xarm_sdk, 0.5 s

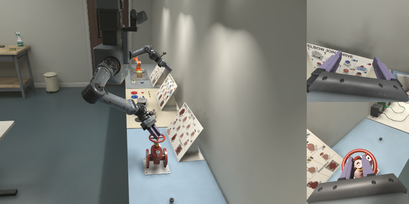R 405 -417 1048, 67 -34 -66, -45 -89 0, 26. L 393 546 1209, 72 26 -64, 34 -94 0, 94. Base. Camera 530 -1661 1856, -11 90 -42, 99 14 3
right.set_servo_cartesian([404.8, -417.2, 1047.8, 180.0, -48.5, -26.6])
right.set_gripper_position(232)
left.set_servo_cartesian([392.8, 545.8, 1208.8, 179.8, -50.2, 20.3])
left.set_gripper_position(850)
base.move(0.0, 0.0, 0.0)

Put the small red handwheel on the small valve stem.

right.set_servo_cartesian([405.0, -416.1, 1043.1, 180.5, -49.4, -28.4])
right.set_gripper_position(1)
left.set_servo_cartesian([393.2, 545.5, 1208.8, 179.7, -50.2, 20.3])
base.move(0.0, -0.1, 0.0)
